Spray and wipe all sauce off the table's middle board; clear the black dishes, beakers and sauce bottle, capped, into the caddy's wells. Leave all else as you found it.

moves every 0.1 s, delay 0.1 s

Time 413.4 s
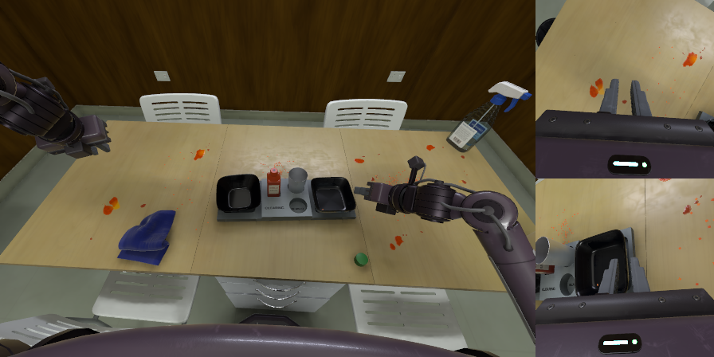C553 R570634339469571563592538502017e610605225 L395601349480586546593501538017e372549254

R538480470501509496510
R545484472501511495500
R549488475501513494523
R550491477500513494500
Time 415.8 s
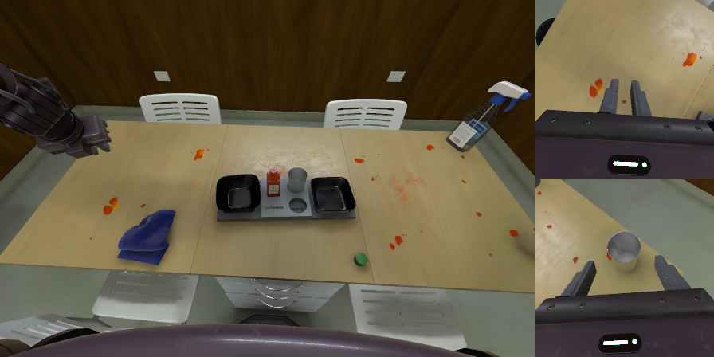C552 R677628298552571547567500426085e608596197 L395601349480586546593501538017e372549255

hold
hold
R498500500
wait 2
R500500500
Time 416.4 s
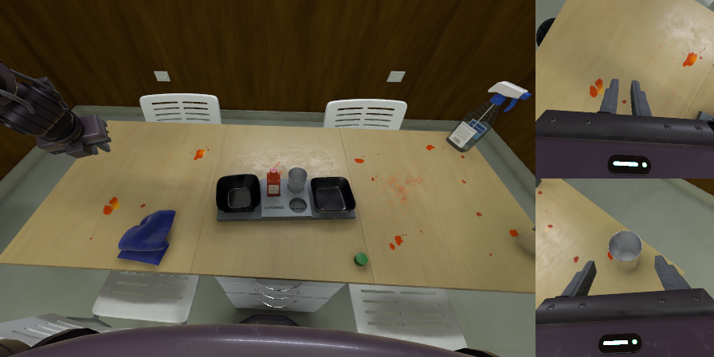C552 R676628298552571547567500426085e608596197 L395601349480586546593501538017e372549255

R505504504
R510509508
R514515511
R516518513501501499500
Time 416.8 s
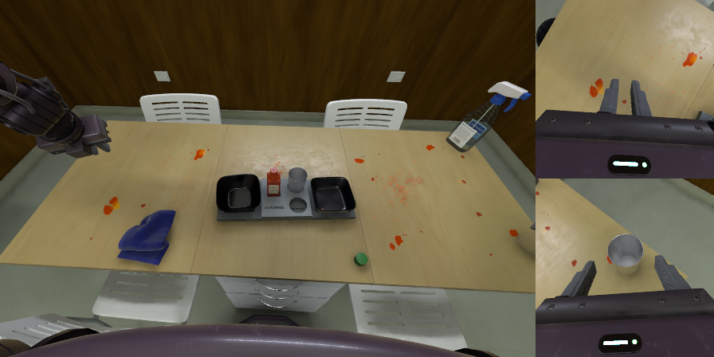C552 R679631301552571547567500426085e609596199 L395601349480586546593501538017e372549255

R516519513
R514518512500500500487
R511515510
R508511507
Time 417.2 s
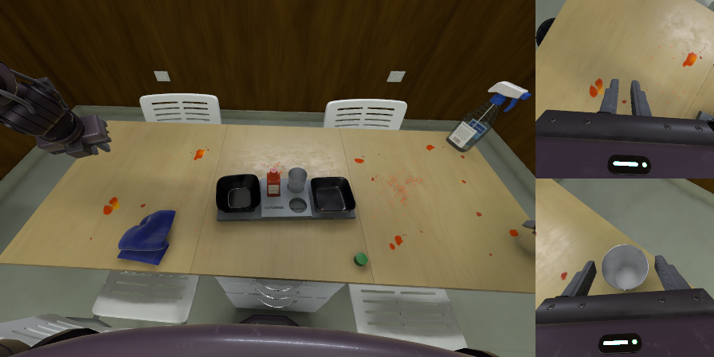C552 R686639307553571547567500426085e612595205 L395601349480586546593501538017e372549255

R504506503
hold
hold
R499499499500500500460
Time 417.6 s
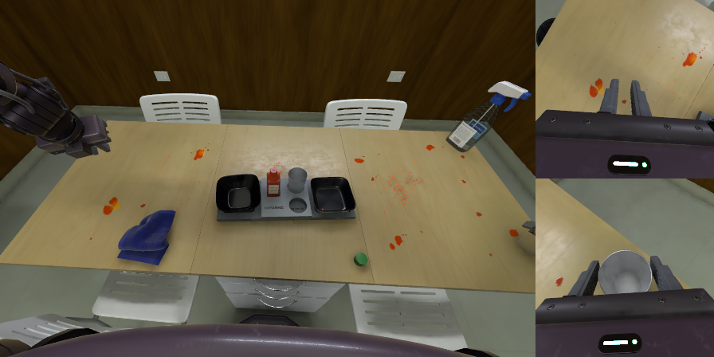C552 R688642308553570547567500426072e614595207 L395601349480586546593501538017e372549255

R500499499500500500460
R500499499500500500460
R500499499500500500490
R499499499500500500490
R499499499500500500490
hold
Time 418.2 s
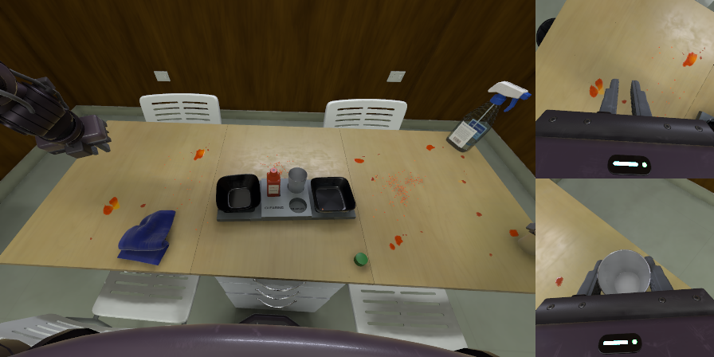C552 R688642308553571547567500426056e614595207 L395601349480586546593501538017e372549255

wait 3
R499487499e503495500
R496475500e504494499
R484468503500498500500
R470468505500496500500
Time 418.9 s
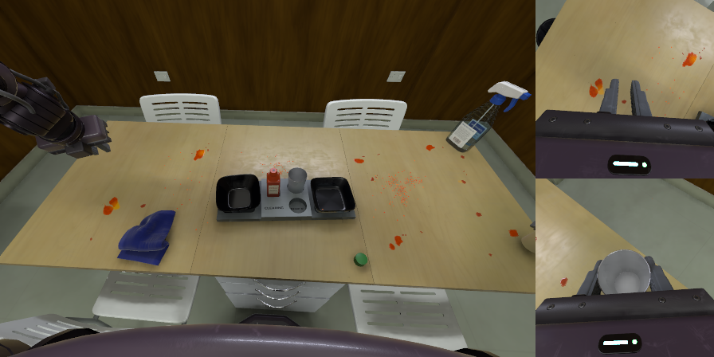C552 R687637308553571547567500426056e614594207 L395601349480586546593501538017e372549255

R458472508500492500500
R450479510500489500500e495503494
R446485511500487500500e495503493
R444489511500486500500e496503495
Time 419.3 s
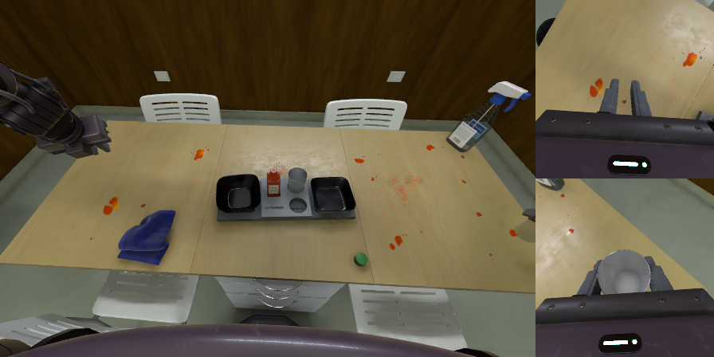C552 R671625312547571553575500433056e613595205 L395601349480586546593501538017e372549255

R443492511500485500500e496503496
R443493511500485501500e497503498
R443494511500485501500e499502500
R443495511501485501500e501501502
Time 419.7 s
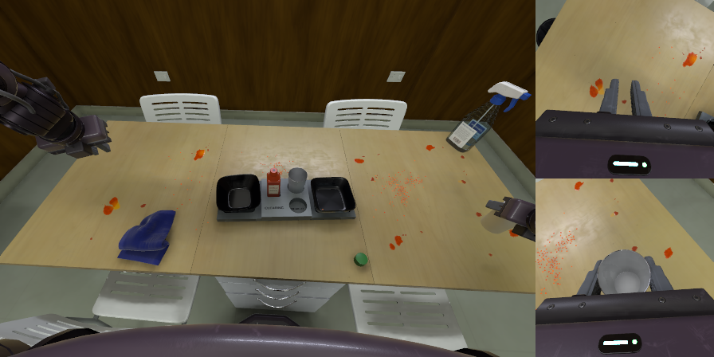C552 R646622317535571561587499451056e611597203 L395601349480586546593501538017e372549255

R443495511501485500500e502500503
R443496510500486500500e504498506
R443496510500486500500e506497510
R444497510500485501500e508497512
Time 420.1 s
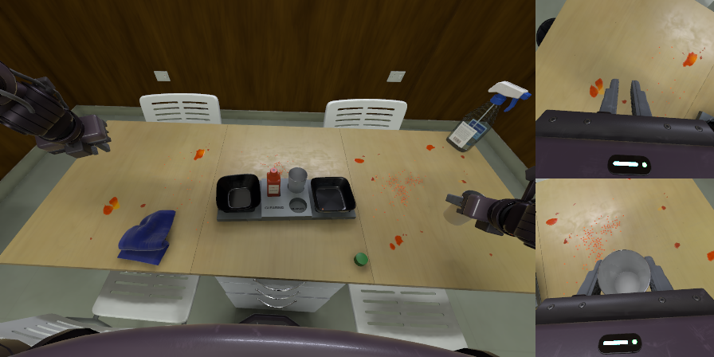C552 R621620322521570568596500471056e611597204 L395601349480586546593501538017e372549255

R444498510500485501500e510496515
R444498509500485500500
R443498509500486500500
R444498509500486500500
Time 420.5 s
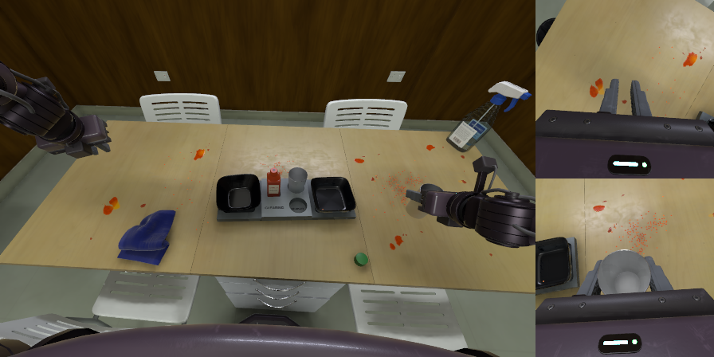C552 R597619327506571571600500492056e615595210 L395601349480586546593501538017e372549255

R444499509500485501500
R444500509500485501500
R444501509501486500500
R444501509501486500500
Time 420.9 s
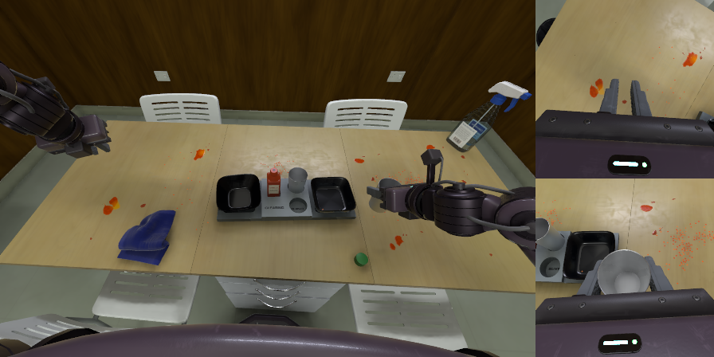C553 R572619331490571570599500514056e620592223 L395601349480586546593501538017e372549255

R444502509500485501500
R444504509500485501500
R444506508500486501500
R446509507500487500500
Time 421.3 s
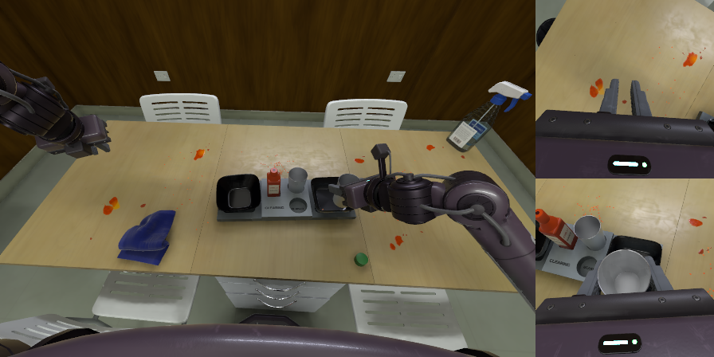C553 R547621336475570566594500535056e614599239 L395601349480586546593501538017e372549254

R450515507500489500500
R456520506500492500500
R472522503500495501500
R488520501
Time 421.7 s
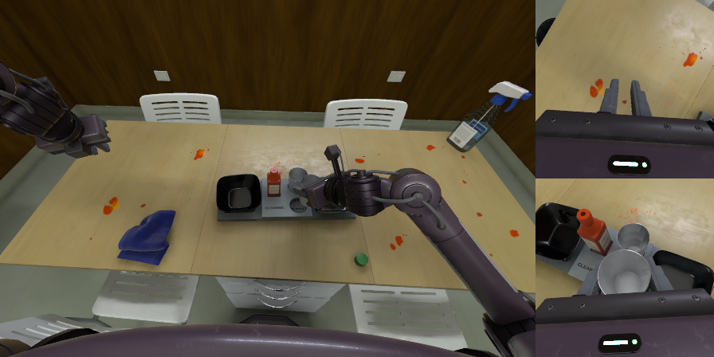C553 R525627339465571561587500550056e602608249 L395601349480586546593501538017e372549254

R498513500
R501504499
hold
hold
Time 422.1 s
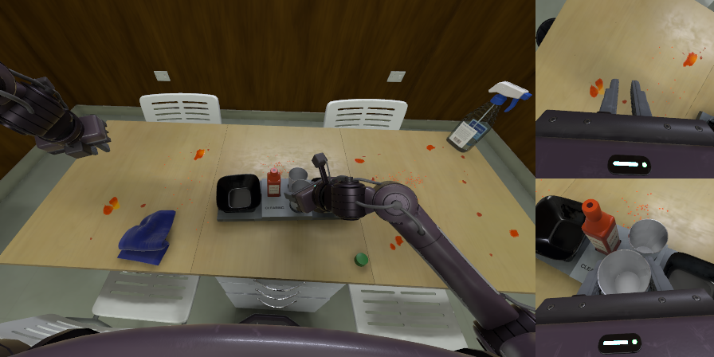C553 R521633340463570561586501552056e601610248 L395601349480586546593501538017e372549254

hold
hold
R502499498
R502499498
R502499499
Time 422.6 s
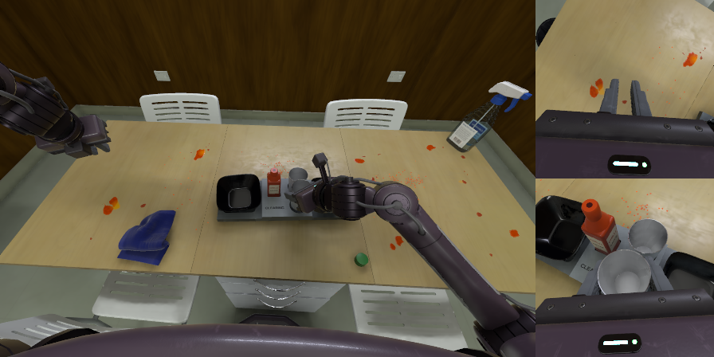C553 R522633340463571561586500552056e601610247 L395601349480586546593501538017e372549254

hold
hold
hold
R500501499501500500500
R500504499
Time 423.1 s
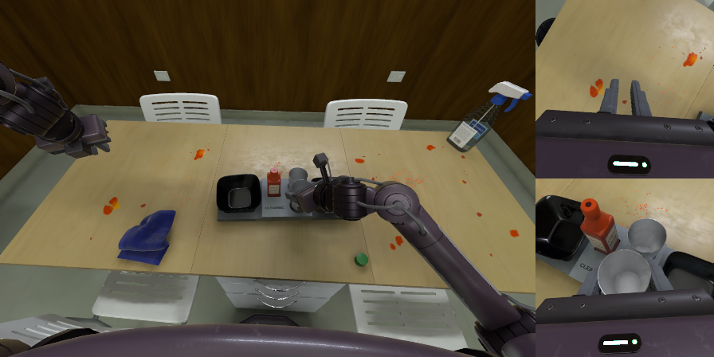C553 R522633340463571561586500552056e601609247 L395601349480586546593501538017e372549254

R501505499
R501505499
R501505500
R500505500501500500500
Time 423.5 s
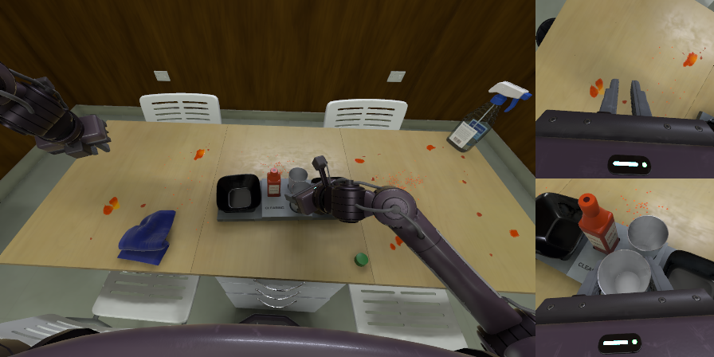C553 R522635340463570561586500552056e602610246 L395601349480586546593501538017e372549254

R500504499
R501505498
R501505499
R501505499
